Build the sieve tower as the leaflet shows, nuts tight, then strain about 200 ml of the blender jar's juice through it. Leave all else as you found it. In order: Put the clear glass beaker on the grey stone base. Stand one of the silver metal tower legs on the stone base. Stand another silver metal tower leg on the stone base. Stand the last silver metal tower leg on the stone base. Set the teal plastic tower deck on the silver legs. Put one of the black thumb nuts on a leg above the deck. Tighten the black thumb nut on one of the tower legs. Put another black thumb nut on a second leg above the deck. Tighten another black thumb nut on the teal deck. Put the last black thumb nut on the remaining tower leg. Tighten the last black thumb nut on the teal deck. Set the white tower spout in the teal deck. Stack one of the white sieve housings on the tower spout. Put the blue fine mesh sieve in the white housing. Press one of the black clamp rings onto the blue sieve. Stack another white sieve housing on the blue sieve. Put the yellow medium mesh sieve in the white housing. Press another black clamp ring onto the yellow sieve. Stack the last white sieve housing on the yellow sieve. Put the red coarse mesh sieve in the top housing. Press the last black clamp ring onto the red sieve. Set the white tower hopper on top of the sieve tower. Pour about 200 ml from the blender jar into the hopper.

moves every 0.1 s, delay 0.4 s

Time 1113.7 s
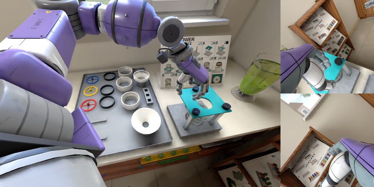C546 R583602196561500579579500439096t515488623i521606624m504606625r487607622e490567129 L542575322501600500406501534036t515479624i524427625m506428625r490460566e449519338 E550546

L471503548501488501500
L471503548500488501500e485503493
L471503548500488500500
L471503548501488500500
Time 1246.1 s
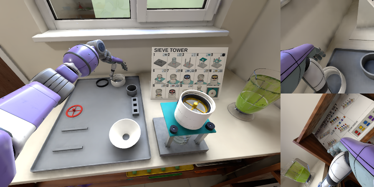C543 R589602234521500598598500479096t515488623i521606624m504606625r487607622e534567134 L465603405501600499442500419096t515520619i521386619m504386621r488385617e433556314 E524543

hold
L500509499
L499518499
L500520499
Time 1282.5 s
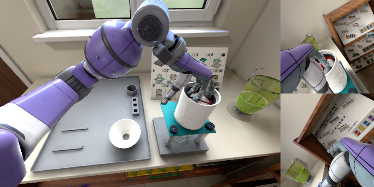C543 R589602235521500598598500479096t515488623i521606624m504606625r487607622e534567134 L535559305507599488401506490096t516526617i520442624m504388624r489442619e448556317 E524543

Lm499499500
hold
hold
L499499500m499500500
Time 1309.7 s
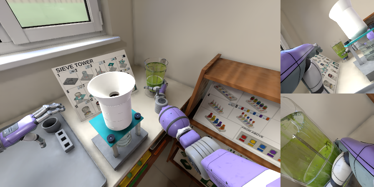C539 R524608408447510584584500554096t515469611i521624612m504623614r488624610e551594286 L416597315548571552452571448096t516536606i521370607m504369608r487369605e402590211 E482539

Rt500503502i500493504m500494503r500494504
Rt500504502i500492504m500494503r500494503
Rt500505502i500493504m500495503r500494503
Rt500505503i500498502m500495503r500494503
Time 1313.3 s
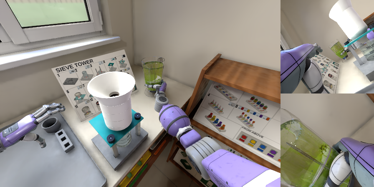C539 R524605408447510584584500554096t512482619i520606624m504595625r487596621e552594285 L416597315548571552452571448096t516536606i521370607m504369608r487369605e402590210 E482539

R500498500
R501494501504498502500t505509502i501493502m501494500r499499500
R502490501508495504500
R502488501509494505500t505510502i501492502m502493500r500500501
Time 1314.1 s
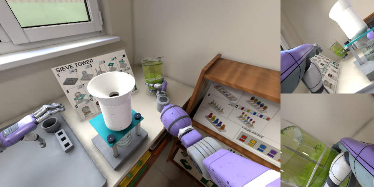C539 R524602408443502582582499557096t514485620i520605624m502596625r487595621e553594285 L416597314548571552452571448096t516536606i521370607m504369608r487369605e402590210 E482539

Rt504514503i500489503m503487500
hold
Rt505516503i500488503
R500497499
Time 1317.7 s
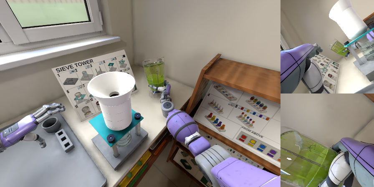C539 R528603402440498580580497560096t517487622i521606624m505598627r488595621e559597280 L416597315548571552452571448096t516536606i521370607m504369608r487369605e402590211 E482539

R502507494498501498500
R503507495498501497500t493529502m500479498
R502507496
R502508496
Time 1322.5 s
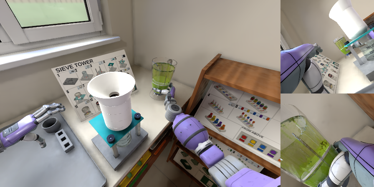C539 R533602394443507582582495557096t516494624i521609621m501599627r476591624e568600272 L416597314548571552452571448096t516536606i521370607m504369608r487369605e402590210 E482539

R493467478507504496500i500500499
R494468476507504495500
R493470475507503495500
R494472474507503495500
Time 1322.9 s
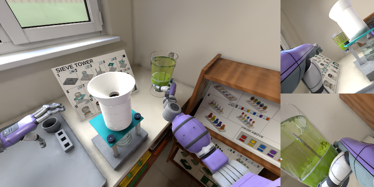C539 R531591387448505586585488552096t517494624i521610620m501599627r476591624e570601269 L416597315548571552452571448096t516536606i521370607m504369608r487369605e402590210 E482539

R493474473508503495500
R493474473508502495500t497522500
R493474473507502494500t498522500i500500499
R493472473508503494500i500501499
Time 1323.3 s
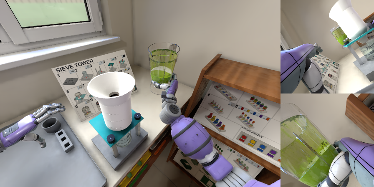C539 R529578377453500588586477546096t517494624i521610619m501599627r476591624e570602265 L416597315548571552452571448096t516536606i521370607m504369608r487369605e402590210 E482539

R493472476510503493500t498523500
R492470479511502491500
R491468482512502489500
R491469486512502489500
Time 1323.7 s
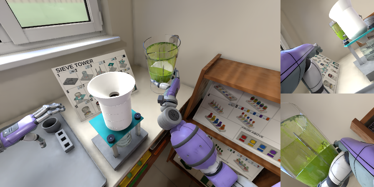C539 R526566364458494590585464538096t517494624i521610619m501599627r476590624e571604259 L416597315548571552452571448096t516536606i521370607m504369608r487369605e402590210 E482539

R492474490511501490500
R494481493508501493500
R497488496504501496500
R499495498501500499500
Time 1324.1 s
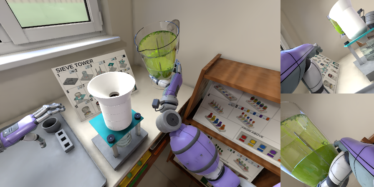C539 R523555357459487590580448528096t518494624i521611619m501599627r476590624e572604259 L416597315548571552452571448096t516536606i521370607m504369608r487369605e402590210 E482539

hold
hold
hold
hold
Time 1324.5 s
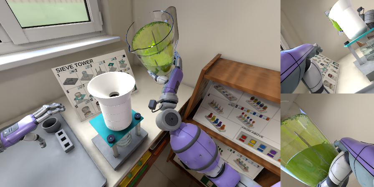C539 R521548354459482590575438522096t518494624i521611619m501599627r476590624e573603261 L416597315548571552452571448096t516536606i521370607m504369608r487369605e402590210 E482539

R500499500e503499502
R500500500
hold
R500498500
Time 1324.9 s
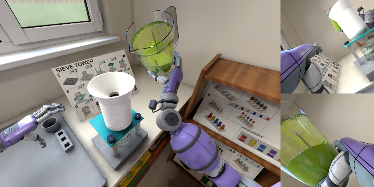C539 R521548354459482589576438522096t518494624i521611619m501599627r476590624e573603261 L416597315548571552452571448096t516536606i521370607m504369608r487369605e402590210 E482539

hold
hold
R497494495502500495500
R494489491504500490500
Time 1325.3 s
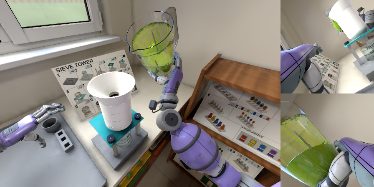C539 R521548354459482589576438522096t518494624i521611619m501599627r476590624e573603262 L416597314548571552452571448096t516536606i521370607m504369608r487369605e402590210 E482539

R493487489505499487500
R493487491505499487500
R495488494507500489500
R497489496508500491500
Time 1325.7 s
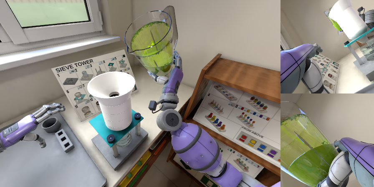C539 R520547353458483589572434521096t518494624i521611619m501599627r476590624e574602262 L416597314548571552452571448096t516536606i521370607m504369608r487369605e402590210 E482539

R498494498505500495500
R499496499502500498500
hold
hold
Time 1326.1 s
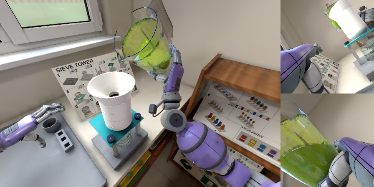C539 R517543350455482587559421515096t518494624i521611619m501599627r476590624e580599263 L416597315548571552452571448096t516536606i521370607m504369608r487369605e402590210 E482539

hold
hold
hold
hold
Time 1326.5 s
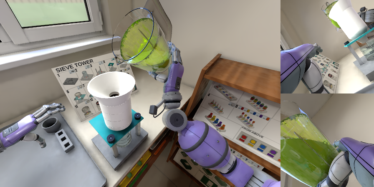C539 R517542350454481587556418512096t518493624i521611619m501599627r477590624e581598264 L416597315548571552452571448096t516536606i521370607m504369608r487369605e402590210 E482539

hold
hold
hold
hold
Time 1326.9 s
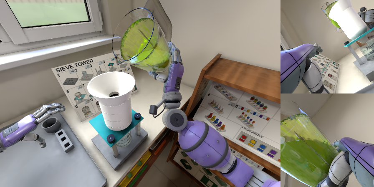C539 R517542350454481587556418512096t518493624i521611619m501599627r477590624e581598264 L416597315548571552452571448096t516536606i521370607m504369608r487369605e402590210 E482539

hold
hold
hold
hold
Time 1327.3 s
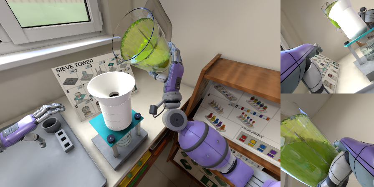C539 R517542350454481587556418512096t518493624i521611619m501599627r477590624e581598264 L416597315548571552452571448096t516536606i521370607m504369608r487369605e402590210 E482539

hold
hold
hold
hold
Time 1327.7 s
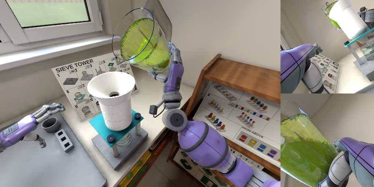C539 R517542350454481587556418512096t518493624i521611619m501599627r477590624e581598264 L416597315548571552452571448096t516536606i521370607m504369608r487369605e402590210 E482539

R499495499502499498500
R499493498505499496500
R499491498506500495500
R499491499506500495500
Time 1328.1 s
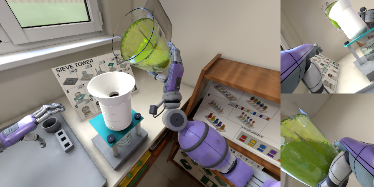C539 R517542350454481587556418512096t518493624i521611619m501599627r477590624e581598264 L416597315548571552452571448096t516536606i521370607m504369608r487369605e402590210 E482539

R499491499505500496500
R500493500504500497500
R500494500502500498500
R501495500501500499500
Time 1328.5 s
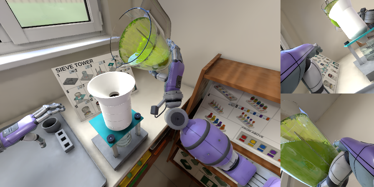C539 R516539349452478585550414507096t518493624i521611619m502599627r477590624e583596265 L416597315548571552452571448096t516536606i521370607m504369608r487369605e402590210 E482539

hold
hold
hold
hold
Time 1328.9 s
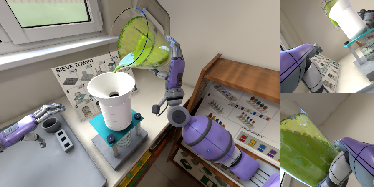C539 R516537349451476584546411502096t518493624i521611619m502599627r477590624e586594267 L416597315548571552452571448096t516536606i521370607m504369608r487369605e402590210 E482539

R499497500500500500500
R499496499501500499500
R499496499501500498500
R500497500501500499500
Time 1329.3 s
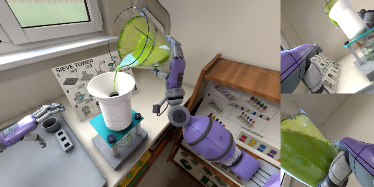C539 R517537349451476584546411502096t518493624i521611619m502599627r477590624e586594267 L416597315548571552452571448096t516536606i521370607m504369608r487369605e402590210 E482539

R500498500
hold
hold
hold
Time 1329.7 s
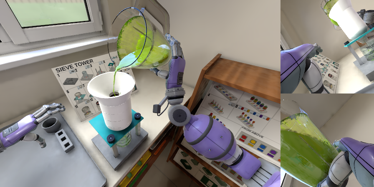C539 R516536349450476583543410500096t518493624i521611619m502599627r477590624e587593268 L416597315548571552452571448096t516536606i521370607m504369608r487369605e402590210 E482539

hold
R500497500
R500496500500501500500
hold
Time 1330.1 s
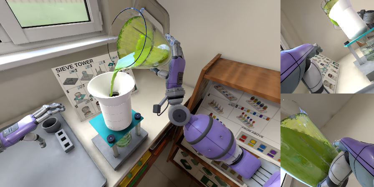C539 R516536349450476583543410500096t518493624i521611619m502599627r477590624e587593268 L416597315548571552452571448096t516536606i521370607m504369608r487369605e402590210 E482539

R500497499
hold
hold
hold
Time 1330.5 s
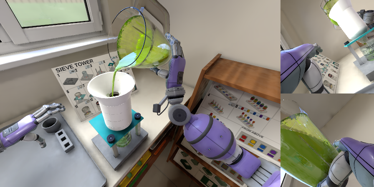C539 R516536349450476583543410499096t518493624i521611619m502599627r477590624e587593268 L416597315548571552452571448096t516536606i521370607m504369608r487369605e402590210 E482539

hold
R500498500500500500500
R500498500501500500500
hold
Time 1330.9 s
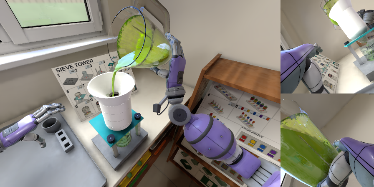C539 R516536349450476583542409499096t518493624i521611619m502599627r477590624e587593268 L416597315548571552452571448096t516536606i521370607m504369608r487369605e402590210 E482539

hold
hold
hold
R501497500500499500500
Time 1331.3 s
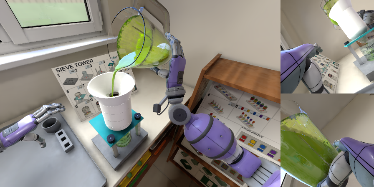C539 R516536349450475583542409498096t518493624i521611619m502599627r477590624e587593268 L416597315548571552452571448096t516536606i521370607m504369608r487369605e402590210 E482539

hold
R500497499500500500500
R499498499500500500500
hold
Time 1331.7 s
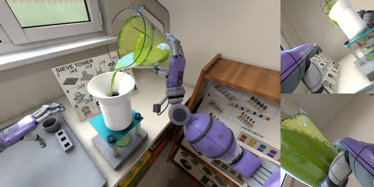C539 R516535349450475583542409498096t518493624i521611619m502599627r477590624e587593268 L416597315548571552452571448096t516536606i521370607m504369608r487369605e402590210 E482539

R500498500
hold
hold
hold
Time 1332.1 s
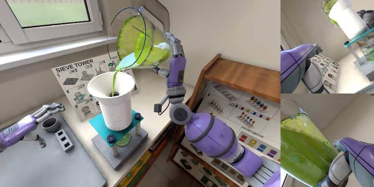C539 R516535349449475582541409497096t518493624i521611619m502599627r477590624e588592269 L416597315548571552452571448096t516536606i521370607m504369608r487369605e402590210 E482539

R500497500
hold
R500497499
R500497499
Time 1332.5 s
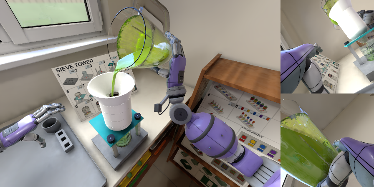C539 R516535349449475582541409497096t518493624i521611619m502599627r477590624e588592269 L416597315548571552452571448096t516536606i521370607m504369608r487369605e402590210 E482539

hold
hold
hold
R500498500500500500500
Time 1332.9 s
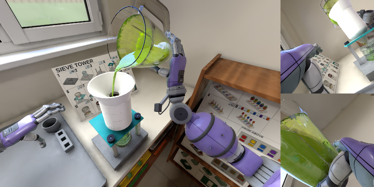C539 R516534349449475582541409497096t518493624i521611619m502599627r477590624e588592269 L416597315548571552452571448096t516536606i521370607m504369608r487369605e402590210 E482539

hold
R499498500501501500500
R499497500
R499497500500500500500
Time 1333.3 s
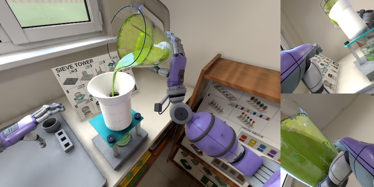C539 R516534349449475582541409497096t518493624i521611619m502599627r477590624e588592269 L416597315548571552452571448096t516536606i521370607m504369608r487369605e402590210 E482539

hold
hold
hold
R501498499500500500500
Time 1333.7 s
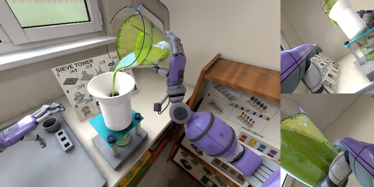C539 R516534349449474582539408495096t518493624i521611619m502599627r477590624e588592269 L416597315548571552452571448096t516536606i521370607m504369608r487369605e402590210 E482539

hold
R501497500
R500497500
hold
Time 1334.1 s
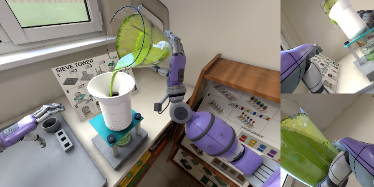C539 R516534349449474582539408495096t518493624i521611619m502599627r477590624e588592269 L416597315548571552452571448096t516536606i521370607m504369608r487369605e402590210 E482539

hold
hold
hold
R500498500501500500500
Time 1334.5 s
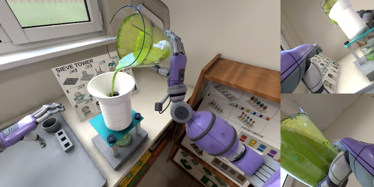C539 R516533349449474582539408495096t518493624i521611619m502599627r477590624e589591269 L416597315548571552452571448096t516536606i521370607m504369608r487369605e402590210 E482539

hold
hold
R499498499
hold
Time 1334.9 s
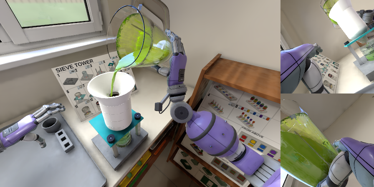C539 R516533349449474582539408495096t518493624i521611619m502599627r477590624e589591269 L416597315548571552452571448096t516536606i521370607m504369608r487369605e402590210 E482539

hold
hold
hold
hold
